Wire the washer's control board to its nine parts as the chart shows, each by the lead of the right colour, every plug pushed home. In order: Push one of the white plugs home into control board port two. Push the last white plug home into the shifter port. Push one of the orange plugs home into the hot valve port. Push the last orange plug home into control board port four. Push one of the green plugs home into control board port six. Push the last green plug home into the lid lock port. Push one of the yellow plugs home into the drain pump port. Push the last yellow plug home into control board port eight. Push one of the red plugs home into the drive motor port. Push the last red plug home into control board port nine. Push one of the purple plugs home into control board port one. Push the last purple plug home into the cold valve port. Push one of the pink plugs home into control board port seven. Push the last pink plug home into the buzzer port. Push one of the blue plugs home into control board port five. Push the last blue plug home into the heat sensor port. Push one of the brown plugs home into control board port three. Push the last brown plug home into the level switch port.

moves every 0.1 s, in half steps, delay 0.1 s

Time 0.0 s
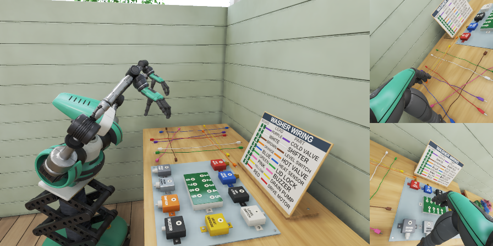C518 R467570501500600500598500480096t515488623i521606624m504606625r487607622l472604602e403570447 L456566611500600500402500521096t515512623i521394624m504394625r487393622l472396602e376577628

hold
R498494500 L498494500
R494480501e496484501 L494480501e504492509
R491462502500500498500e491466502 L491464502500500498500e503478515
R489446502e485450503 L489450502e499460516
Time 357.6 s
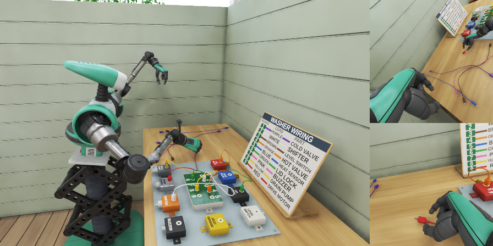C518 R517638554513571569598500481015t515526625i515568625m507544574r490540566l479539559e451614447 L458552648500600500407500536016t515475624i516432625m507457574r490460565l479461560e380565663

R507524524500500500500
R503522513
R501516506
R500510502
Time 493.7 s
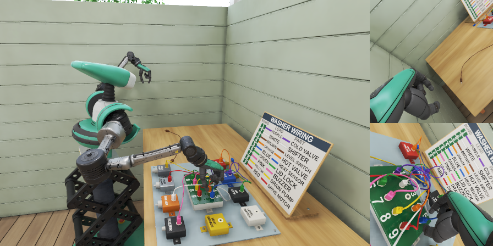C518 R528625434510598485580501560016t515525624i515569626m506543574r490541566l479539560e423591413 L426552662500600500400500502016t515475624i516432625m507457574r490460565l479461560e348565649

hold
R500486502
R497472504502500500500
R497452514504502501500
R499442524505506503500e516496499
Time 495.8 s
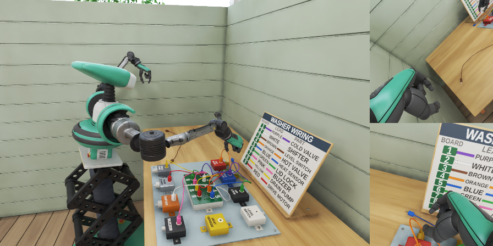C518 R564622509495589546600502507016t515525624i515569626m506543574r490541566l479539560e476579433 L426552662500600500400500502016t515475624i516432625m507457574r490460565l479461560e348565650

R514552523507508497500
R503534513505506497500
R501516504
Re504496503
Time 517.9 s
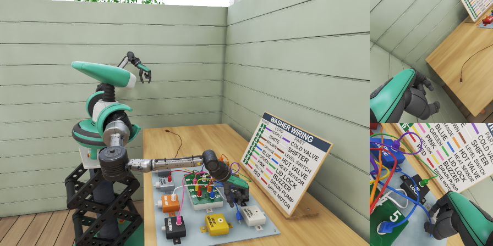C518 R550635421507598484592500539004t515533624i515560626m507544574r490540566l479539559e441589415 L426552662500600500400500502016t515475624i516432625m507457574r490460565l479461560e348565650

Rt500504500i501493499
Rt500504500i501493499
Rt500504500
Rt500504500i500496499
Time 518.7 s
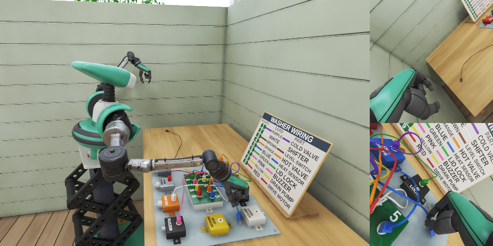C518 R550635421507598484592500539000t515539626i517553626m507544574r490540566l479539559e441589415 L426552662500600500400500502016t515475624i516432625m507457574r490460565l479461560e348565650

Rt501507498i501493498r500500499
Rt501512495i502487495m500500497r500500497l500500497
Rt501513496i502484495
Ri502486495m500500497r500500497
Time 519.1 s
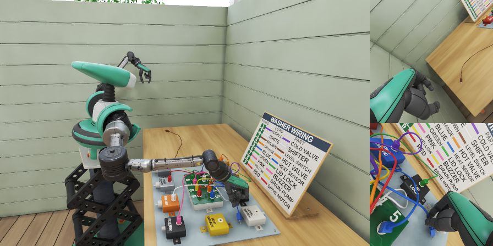C518 R550635421507598484592500539000t515540626i517553626m507544572r490540565l479539558e441589415 L426552662500600500400500502016t515475624i516432625m507457574r490460565l479461560e348565650

Rm500500497r500500497l501500498
Rm500500497r500500497l501501498
Rm500500497r500500497l501501498
Rm500500497r500500497l500500498
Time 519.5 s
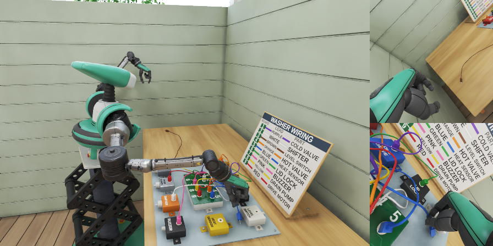C518 R550635421507598484592500539000t514540626i516554626m507544568r490540561l479540555e441589415 L426552662500600500400500502016t515475624i516432625m507457574r490460565l479461560e348565650

Rm500500497l500500498
Rm500500497r500501497l500500498
Rm500500497l500501498
hold
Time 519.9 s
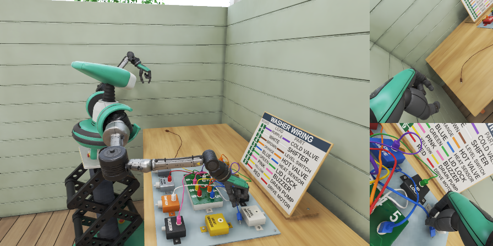C518 R550635421507598484592500539000t514540626i516554626m507544564r490541558l479541552e441589415 L426552662500600500400500502016t515475624i516432625m507457574r490460565l479461560e348565650

Rm500501498r500501499l500501499
Rl500501499
Rr499501499
Rr499501499
Rt501511496i502487496m500500501r500501500
R500498498t501504498i501495498m500499505r500500502l501499503
R501498496t501496498i500504499m500499509r500499505l501498507
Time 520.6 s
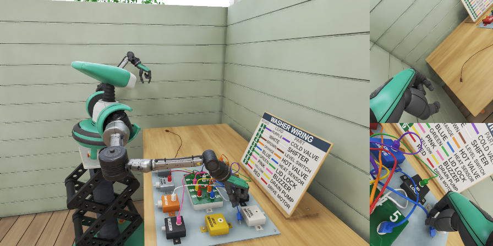C518 R550635421507598484592500539000t515539626i516553626m507545564r490542557l478542551e441589415 L426552662500600500400500502016t515475624i516432625m507457574r490460565l479461560e348565650

R501498496t500494499i498511501m500501508r500499508l500498505
R500498498t500494498i498511499m500500506r500499507l500499503
R500496498i499507499m500499504l500500502
Rt500499500i500500499m500499501
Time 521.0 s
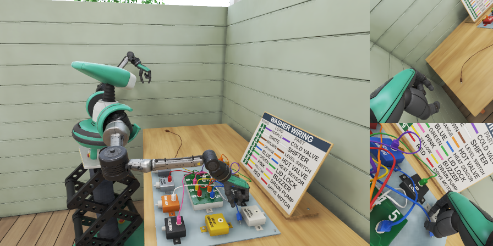C518 R550634421507598484592500539005t515533624i515562625m507544573r490540565l478540557e441589415 L426552662500600500400500502016t515475624i516432625m507457574r490460565l479461560e348565650

Rm500499501r500500501l500500502
hold
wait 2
Rt500503500i500498500l501499501
Rt500506500i500496500
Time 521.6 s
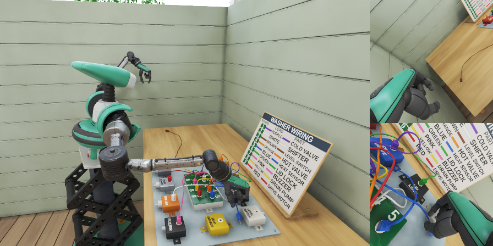C518 R550634420507598484592500539003t515534625i516560625m507543574r490540566l478539559e441589415 L426552662500600500400500502016t515475624i516432625m507457574r490460565l479461560e348565650

hold
Rt500505500i500496500
Rt500505500i500496500
Rt500505500i500496500
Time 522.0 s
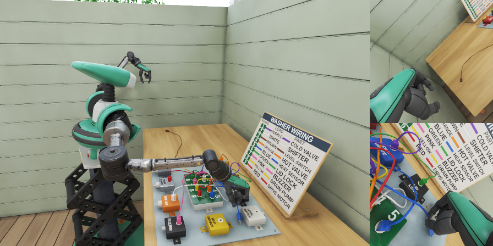C518 R550634420507598484592500539000t515539625i516556626m507543574r490540566l479539560e441589415 L426552662500600500400500502016t515475624i516432625m507457574r490460565l479461560e348565650

Rt500507500i501495500
Ri501494499
Rt500507499i501493499
hold
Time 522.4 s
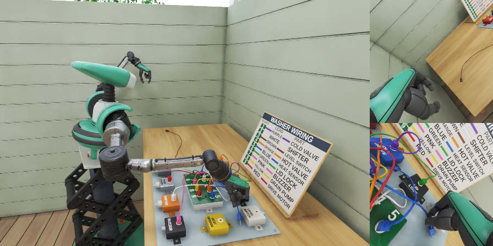C518 R550634420507598484592500539000t515541626i516556627m507543574r490540566l479539560e441589415 L426552662500600500400500502016t515475624i516432625m507457574r490460565l479461560e348565650

Rt500511497i501491498l500500499
Rt501516495i502488496m500500497r500500497l500500498
Rt501519494i502485495l501500497
Rm500500497r500500497
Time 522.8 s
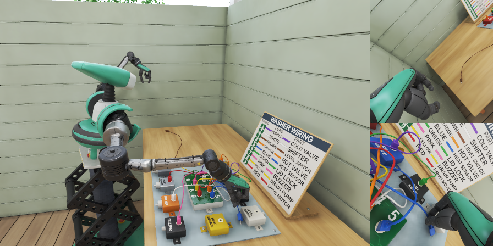C518 R550634420507598484592500539000t515542626i516554626m507544572r490540564l479539558e441589415 L426552662500600500400500502016t515475624i516432625m507457574r490460565l479461560e348565650

Rm500500497r500500497l501501497
Rm500500497r500500497
Rm500500497r500500497l500500498
Rm500500497r500500497l500500498
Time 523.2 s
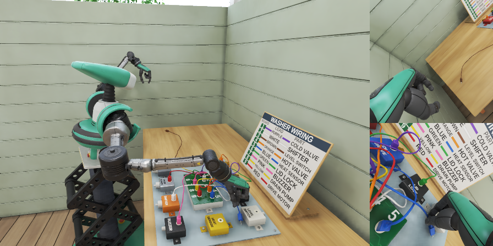C518 R550634420507598484592500539000t515541626i516554626m507544568r490540561l479539555e441589415 L426552662500600500400500502016t515475624i516432625m507457574r490460565l479461560e348565650

R500498500m500500497l500500498
Rm500500497r500501497l500501498
Rm500500497l500501498
Rm500500497
Rm500501498r499501499l500501499
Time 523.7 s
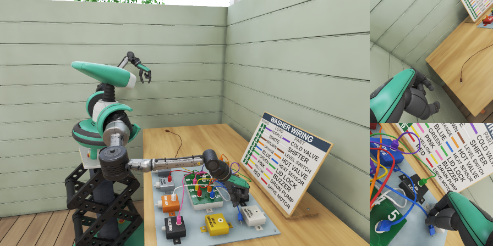C518 R550634420507598484592500539000t515541626i516554626m507544564r490541557l479540552e441589415 L426552662500600500400500502016t515475624i516432625m507457574r490460565l479461560e348565650

Rl500501499
R498498500m500501499r499501499
R498492500r500501499e498510502
R496488499e500506500
R496484499r500501499e498500500
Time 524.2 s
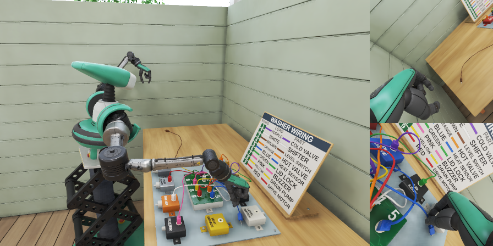C518 R550633420507598484592500539000t515542626i516554626m507545563r490542556l478541551e441590415 L426552662500600500400500502016t515475624i516432625m507457574r490460565l479461560e348565650

R494484499e496498499
R496482499e498500500
R496488499
hold
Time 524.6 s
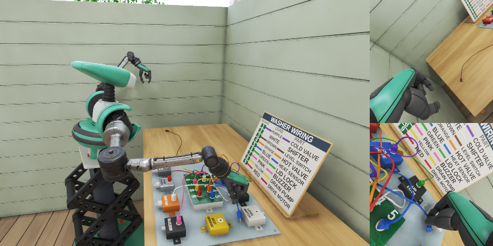C518 R549630420507598484592500539000t515542626i516554626m507545563r490543556l478541551e440590415 L426552662500600500400500502016t515475624i516432625m507457574r490460565l479461560e348565650

hold
hold
R500494500
R500488500500500502500
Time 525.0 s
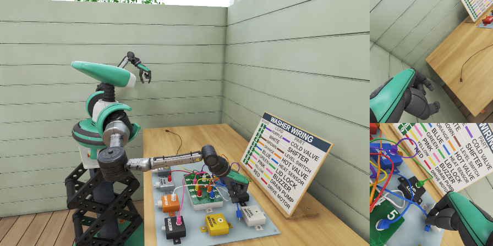C518 R549629420507598484592500539000t515542626i516554626m507545563r490543556l478541551e440590415 L426552662500600500400500502016t515475624i516432625m507457574r490460565l479461560e348565650

R500480502
R497474504
R499466504
R499464504502500500500
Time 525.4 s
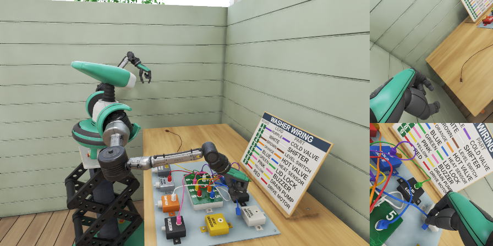C518 R548625421507598484592500539000t515542626i516554626m507545563r490543556l478541551e441589415 L426552662500600500400500502016t515475624i516432625m507457574r490460565l479461560e348565650

R499460506
R496460507500498500500
R494456511500494500500
R493452515500492500500
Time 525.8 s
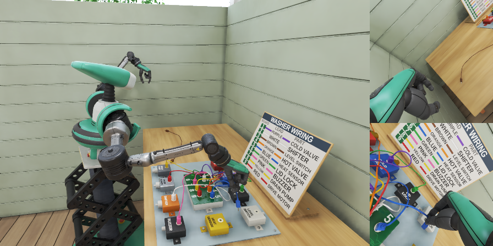C518 R548617422507598484592500540000t515542626i516554626m507545563r490543556l478541551e442588415 L426552662500600500400500502016t515475624i516432625m507457574r490460565l479461560e348565650

R490450518500492500500e512500502
R490450520500490500500e510500502
R487450522500488500500e510500502
R487452524500484500500
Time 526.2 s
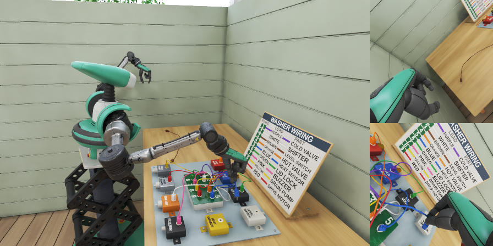C518 R546607426508598485589500546000t515542626i516554626m507545563r490543556l478541551e443588415 L426552662500600500400500502016t515475624i516432625m507457574r490460565l479461560e348565650

R486454530500482502500
R485456534502480502500
R485460536502478500500
R485466532500480500500
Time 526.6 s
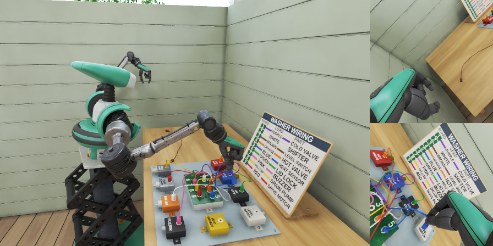C518 R543598432509599486582500557000t515542626i516554626m507545563r490543556l478541551e445587415 L426552662500600500400500502016t515475624i516432625m507457574r490460565l479461560e348565650

R489474524500484500500
R493482515500490500500
R496490507502494500500
hold
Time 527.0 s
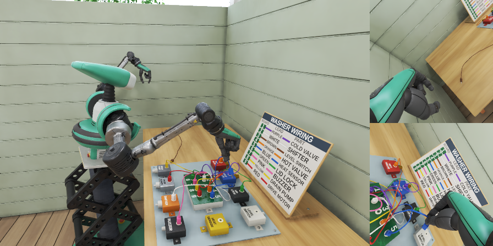C518 R541594436511598487576500565000t515542626i516554626m507545563r490543556l478541551e447586416 L426552662500600500400500502016t515475624i516432625m507457574r490460565l479461560e348565650

hold
hold
R498498510500496502500
R494496519500490502500
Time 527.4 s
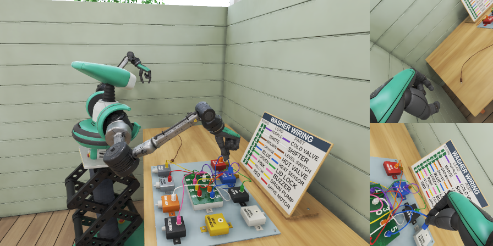C518 R541593436511599487575500566000t515542626i516554626m507545563r490543556l478541551e447586416 L426552662500600500400500502016t515475624i516432625m507457574r490460565l479461560e348565650

R488492536500480500500
R486488550500470500500
R483484562500464500500
R480484565500462500500
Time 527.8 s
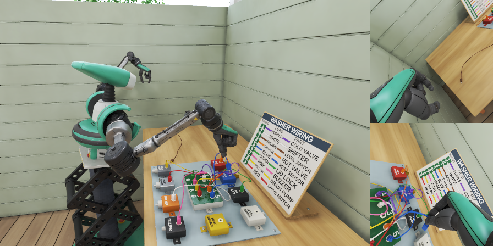C518 R539592444513599489564500577000t515542626i516554626m507545563r490543556l478541551e449585416 L426552662500600500400500502016t515475624i516432625m507457574r490460565l479461560e348565650

R480486565500462500500
R483488564500460500500
R484494558500460500500
R487498554502460500500
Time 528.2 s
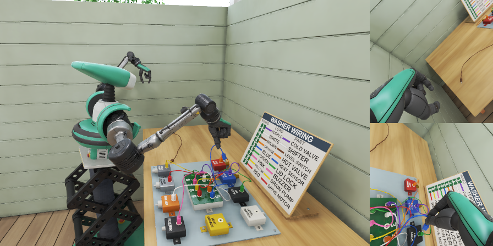C518 R535589457515598492541501591000t515542626i516554626m507545563r490543556l478541551e452583418 L426552662500600500400500502016t515475624i516432625m507457574r490460565l479461560e348565650

R488502551502460500500
R490504551502460500500
R490506549500460500500
R490504549500460500500
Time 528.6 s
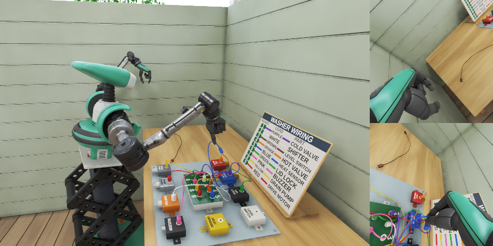C518 R532590468517599497514500599000t515542626i516554626m507545563r490543556l478541551e457581419 L426552662500600500400500502016t515475624i516432625m507457574r490460565l479461560e348565650

R490504547500460500500
R488504549500460500500
R490504549500460502500
R490504549502460502500
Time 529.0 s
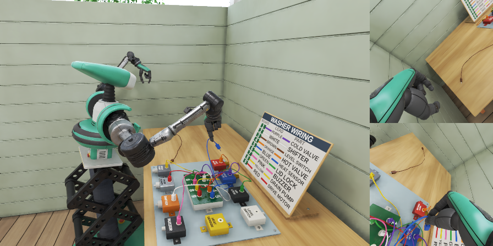C518 R530591478517598502486501599000t515542626i516553626m507545563r490543556l478541551e463579422 L426552662500600500400500502016t515475624i516432625m507457574r490460565l479461560e348565650

R490504549502460500500
R490504549502460500500
R490504549500460500500
R490504549500462500500
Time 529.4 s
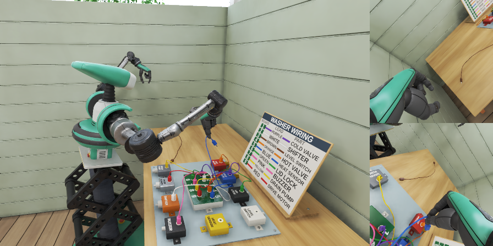C518 R528592488515599507458500591000t515542626i516554626m507545563r490543556l478541551e469576427 L426552662500600500400500502016t515475624i516432625m507457574r490460565l479461560e348565650

R490506549500460500500
R490510551500460500500e535482530
R491514551500460500500e532480531 Le495496497
R491516551500460500500e532482535
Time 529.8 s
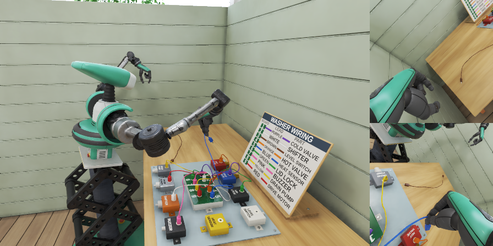C518 R526593498513599511435500576000t516542626i516554626m507545563r490543556l478541551e476573433 L426552662500600500400500502016t515475624i516432625m507457574r490460565l479461560e347565649

R493522552500460500500e537490538
R495522554500460500500e535490540
R493522554500460500500e534488542
R493520552500460500500
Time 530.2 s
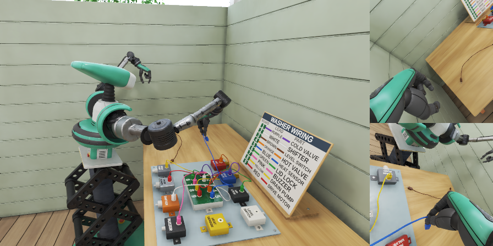C518 R524598509509599514416500555000t516542626i516553626m507545563r490543556l478541551e483571441 L426552662500600500400500502016t515475624i516432625m507457574r490460565l479461560e348565649

R491520551500460500500
R493522552500460500500
R493522554500460500500
R493522554500460498500
